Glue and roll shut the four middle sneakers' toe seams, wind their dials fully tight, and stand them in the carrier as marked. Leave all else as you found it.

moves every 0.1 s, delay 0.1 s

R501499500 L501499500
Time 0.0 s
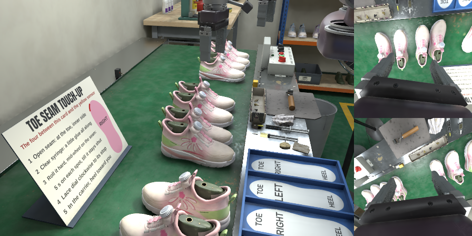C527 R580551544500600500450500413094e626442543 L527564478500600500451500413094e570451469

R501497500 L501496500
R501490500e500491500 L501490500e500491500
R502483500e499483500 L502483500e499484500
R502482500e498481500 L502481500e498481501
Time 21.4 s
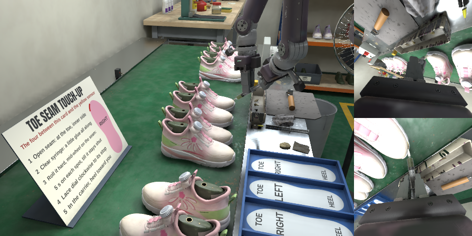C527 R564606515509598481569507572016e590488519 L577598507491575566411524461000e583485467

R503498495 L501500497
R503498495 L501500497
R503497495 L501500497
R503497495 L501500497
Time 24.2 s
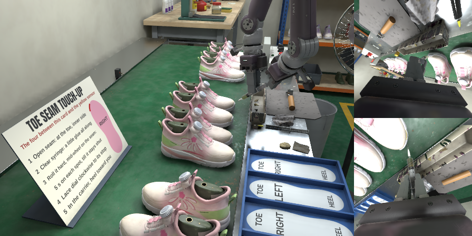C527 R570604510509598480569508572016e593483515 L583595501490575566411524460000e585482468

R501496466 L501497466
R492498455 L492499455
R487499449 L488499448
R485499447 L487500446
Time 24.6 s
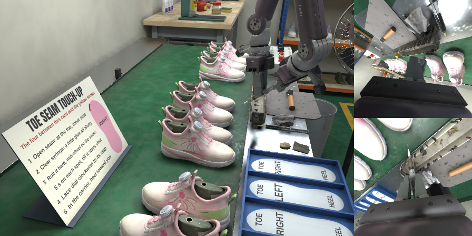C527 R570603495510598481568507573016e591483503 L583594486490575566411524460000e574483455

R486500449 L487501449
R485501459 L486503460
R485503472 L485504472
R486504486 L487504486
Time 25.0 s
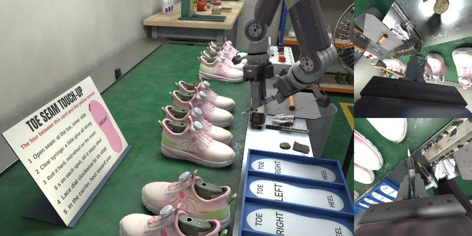C527 R564603475510598481568507573016e589486492 L577594467490574566411524460000e562485433

R490503497 L491504496499500500500
R495501501 L495502501
R499500501
L501499500
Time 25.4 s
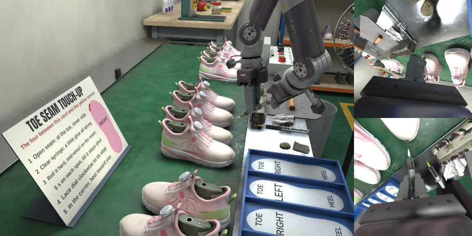C527 R560604473510597480569508572016e588488492 L573596465491574566411524460000e562485431

hold
hold
hold
R501499501 L501499501
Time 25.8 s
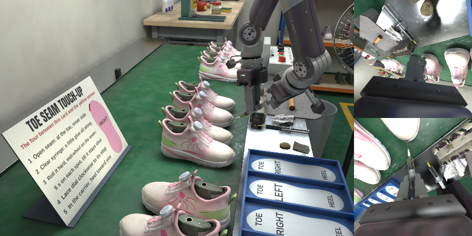C527 R560605473510597480569508572016e588488492 L573596465491575566411524460000e562485431

L502499502
R502499501
hold
hold
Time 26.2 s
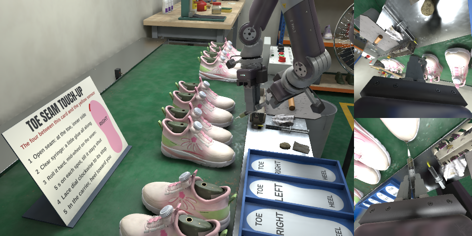C527 R560605473510597480569508572016e588488492 L573596465491575566411524460000e562485432

hold
R497501499 L496501499
R493503499 L493503499
R492503500 L491503500
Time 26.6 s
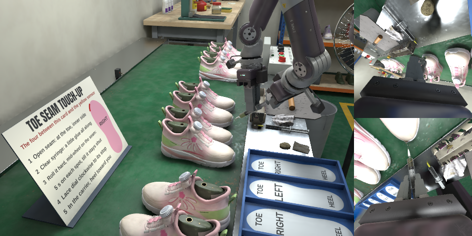C527 R559605473510597480569508572016e587489492 L572596465491575566411524460000e561486431

R493502502 L492501502
R495501503 L495500503
R498500503 L499499503
L500499502
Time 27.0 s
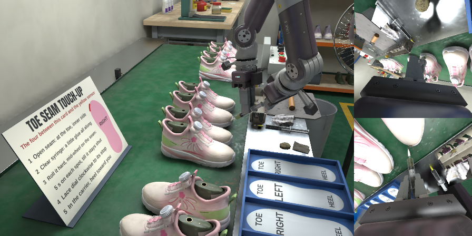C527 R556606474510597480568508573016e586491492 L569597466491575566411524460000e561486431

hold
hold
hold
L501500501
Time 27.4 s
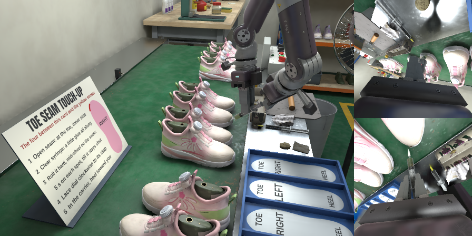C527 R556606474510597480568508572016e586491492 L569597466491575566411524460000e561486431

hold
L500501502
L499501502
L499501502
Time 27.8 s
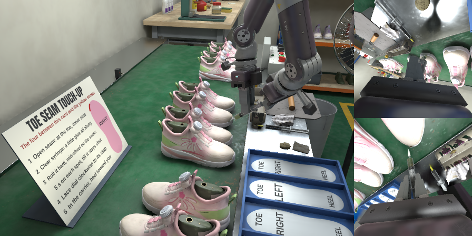C527 R556606474510597480568508572016e586491493 L569598467491575566411524460000e561486432

L499501502
R501499500500500500500 L501499500
hold
hold
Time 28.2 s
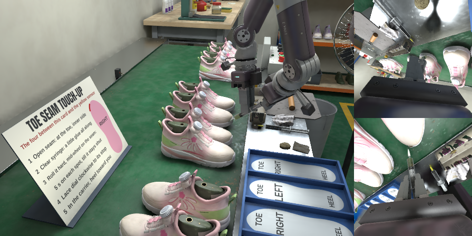C527 R556606474511597479568508573016e586491492 L568598467491575566411524460000e561486432

hold
hold
hold
L500500501
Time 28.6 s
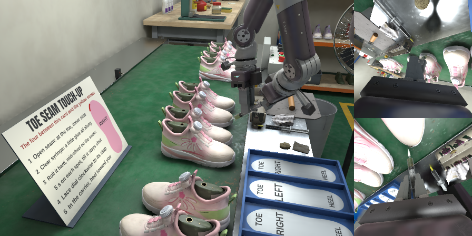C527 R556606474510597480568508573016e586491492 L568598467491575566411524460000e561486432

L500501501
L500501501
hold
L500500501
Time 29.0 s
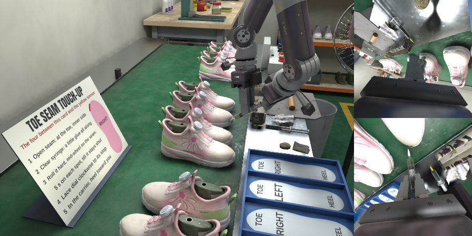C527 R556606474510597480568508573016e586491492 L568598467491574566411524460000e561487432

hold
hold
L500501501
L500501502
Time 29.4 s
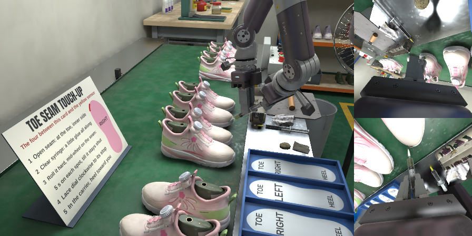C527 R556606474510597480568508573016e586491492 L568598467491575566411524460000e561487432

R502498501
R503498502 L501500503
R504498502 L502500503
R505498502 L503500503
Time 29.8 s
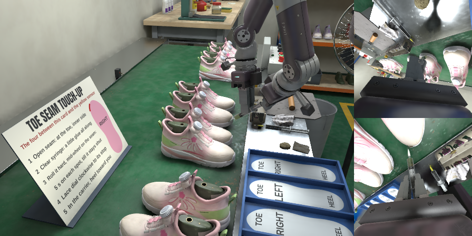C527 R556606474510597479568508573016e586491493 L568598467491574566411524461000e561487432

R505498502 L503500503
R504498502 L502500504
R504498502 L502500504
R504498502 L502500503
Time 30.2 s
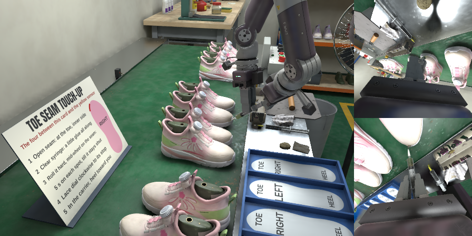C527 R557606475510597479568508573016e587490493 L569598468491575566411524460000e562487434

R504498502 L502500503
R504498502 L502500504
R504498502 L502500504
R504498502 L502500504
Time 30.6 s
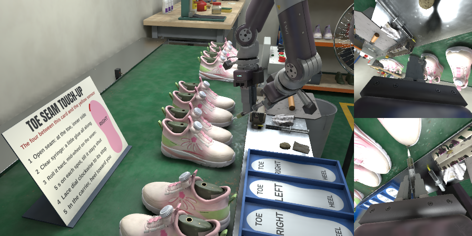C527 R558606476510597479568508573016e587490494 L570598469491575566411524460000e562487435

R504498503 L502501504
R504498503 L502501504
R504498502 L502500504
R504497502 L501500504
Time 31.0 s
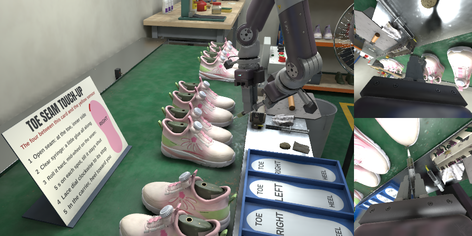C527 R559606477510597480568508573016e587489494 L571598470491574566411524460000e563487436

R504497502 L501500504
R504498502 L501500504
R504498503 L501500504
L501501505
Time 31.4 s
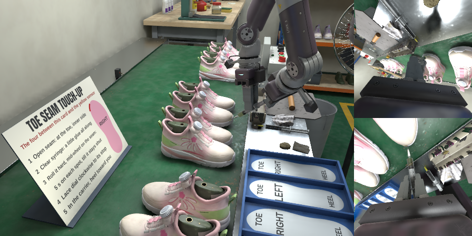C527 R560606478510597479568508572016e587489495 L572598471491575566411524461000e563487438

R503498502
L500500502
L502497500
L504495498
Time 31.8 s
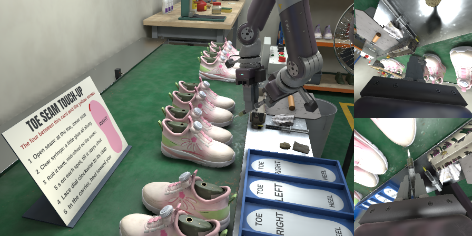C527 R560606478510597479568508572016e588488495 L572598472491575566411524461000e564486438

L504496498
hold
hold
hold
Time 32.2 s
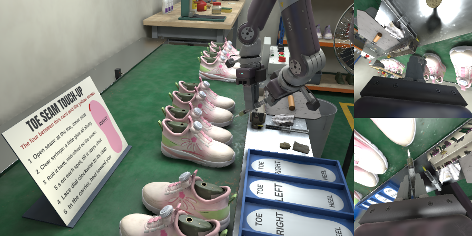C527 R560605478510597480568508573016e588488495 L573597471490575566411524460000e564486438

R499499501 L499500500
R498500501 L498500501
hold
hold
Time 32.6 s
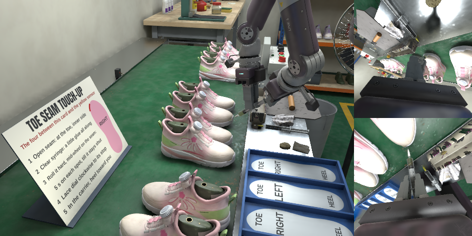C527 R560606479511597479568508573016e587489495 L572597471491575566411524460000e564486438

hold
hold
hold
L500500500
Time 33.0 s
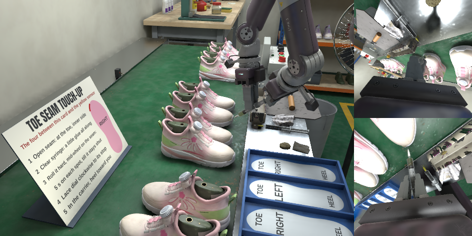C527 R560606479511597479568508572016e587489495 L572597471491575566411524460000e564486438

L499501501
L499501501
L500501502
R501499500500500500500 L501499500
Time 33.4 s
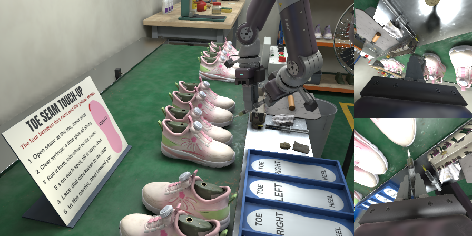C527 R560606478511597479568508572016e587489495 L572597471491575566411524460000e564486438

L501499500
hold
hold
hold
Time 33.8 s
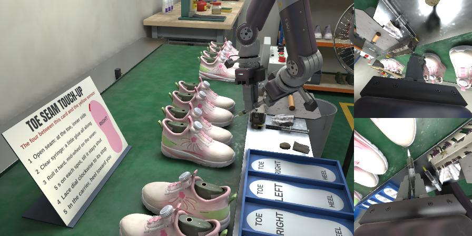C527 R560606479511597479568508573016e587489495 L572597471491575566411524460000e564486438

hold
L500500501
L500501502
hold
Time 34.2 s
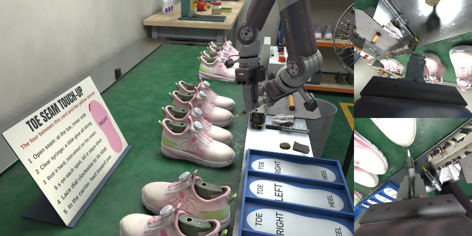C527 R560606479511597479568508573016e587489495 L572597471491575566411524460000e564486438

L500501501
hold
hold
hold
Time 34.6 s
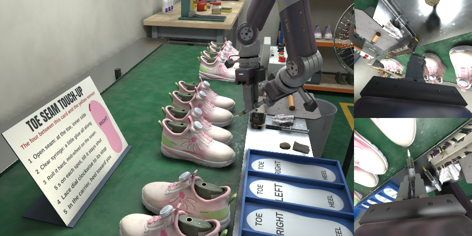C527 R560606478511597480568508573016e587489495 L571598471491575566411524460000e564487438

hold
hold
R501499501 L500500502
R502499502 L501500503
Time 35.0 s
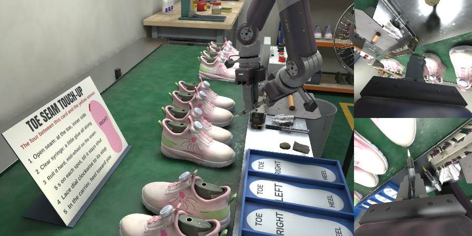C527 R560606479511597479568508573016e587489495 L571598471491575566411524460000e564486438

R502499503 L501500504
R503499503 L501501504
R503499503 L501500504
R503498502 L502500504
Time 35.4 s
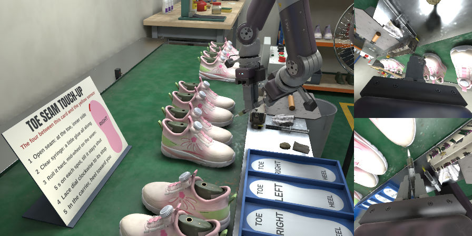C527 R560606479511597479568508573016e587489496 L572598473491575566411524460000e564487439

hold
L501500501
L503497499
L505495497
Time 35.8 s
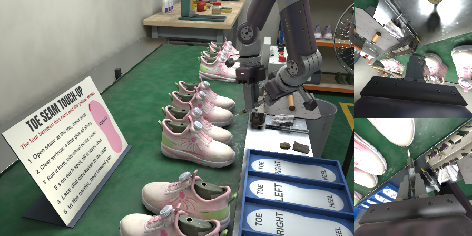C527 R561605480511597479568508572016e588488496 L572598473491575566411524460000e564486440

hold
L502498499
hold
hold
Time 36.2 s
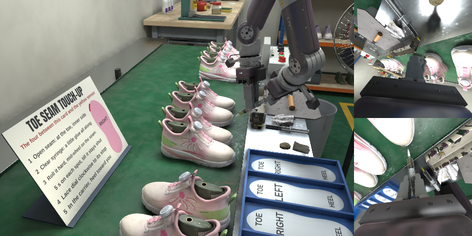C527 R561605480511597479568508572016e588488496 L573596472491575566411524460000e565485439

hold
hold
hold
hold
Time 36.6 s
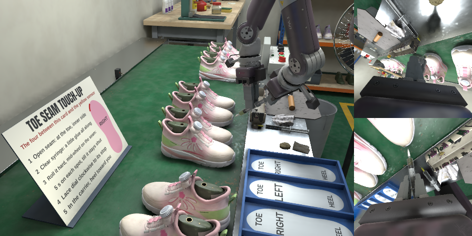C527 R561605480511597479568508572016e588488496 L573596472491575566411524460000e565485439

R505497499 L506497499
R510494497 L510494496
R511492490 L511493489
R509493480 L509493481
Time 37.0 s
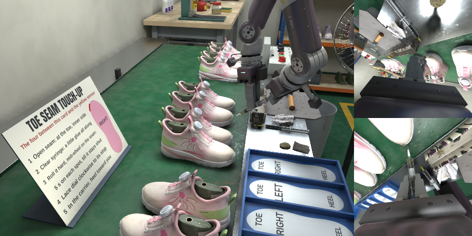C527 R563604479511597479568508572016e589486495 L575595471490575566411524460000e565484438

R501496467 L501496467
R492499456 L493499455
R487502455 L488503454
R486504462 L487505461
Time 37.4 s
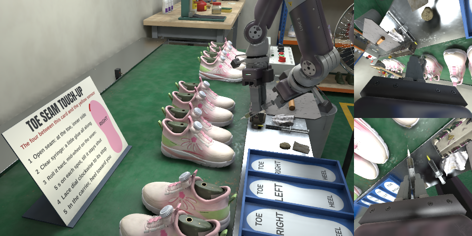C527 R562603464511597480568507573016e589487484 L575594457490574566411524460000e560484417

R488504477 L489505476
R492503490 L493504489
R497502498 L496502498
L499500500499500500500
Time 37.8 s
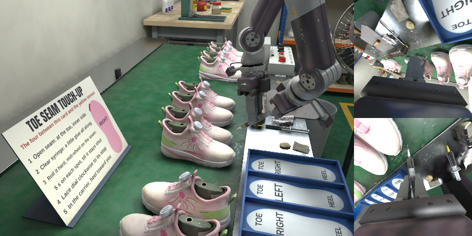C527 R558605455512597479568507573016e588491481 L570596448491574566411524461000e559485408

hold
hold
hold
R498500498 L499501499
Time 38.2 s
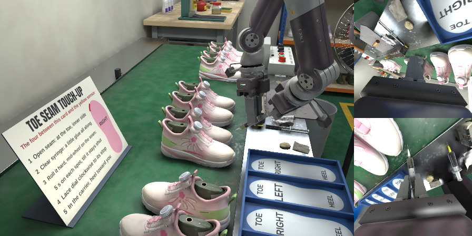C527 R558605455511597479568508573016e588491481 L570596447491575566411524460000e559485408

R495501496 L497501497
R494501495 L495501496
R494501495 L494501495
R494500496 L495501496
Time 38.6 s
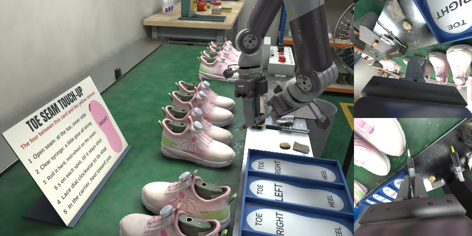C527 R555606453512597479568507573016e587494480 L568597446491574566411524460000e559485406

R497500498 L497499498
hold
L501499501
hold
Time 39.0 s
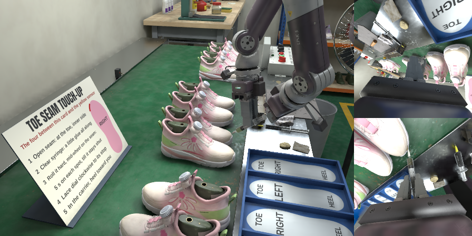C527 R554606452512597479569507572016e587495479 L567597445491574566411524460000e559485405

hold
hold
L500500501
L499501502
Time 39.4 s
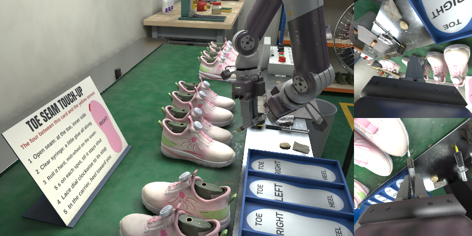C527 R554606452512597479569507572016e587495479 L567597445491574566411524460000e559485405

L499501502
L499501502
L500501502
L500501502
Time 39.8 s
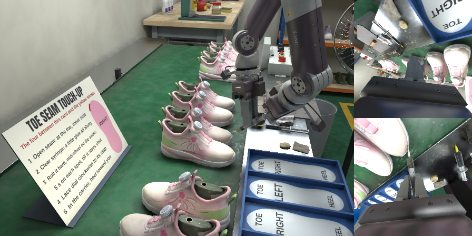C527 R554606452512597479569507572016e587495479 L566598446491574566411524461000e559486406

L499501502
L499501502
R501499501500500500500 L501499500
hold
